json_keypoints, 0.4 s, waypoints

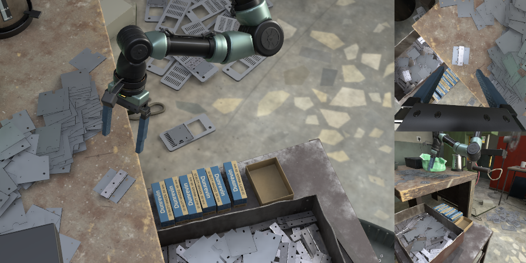R 419 -8 863, 34 -1 -94, -3 -100 0, 80. Camera 1046 576 2056, -49 -31 -81, -51 86 -2
{"arm": {"points": [378.5, -7.0, 975.8, 420.1, 42.1, 862.9, 417.3, -57.6, 862.6]}}

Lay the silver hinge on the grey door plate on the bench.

{"arm": {"points": [374.3, -6.8, 979.3, 415.2, 42.1, 866.1, 412.4, -57.5, 865.9]}}
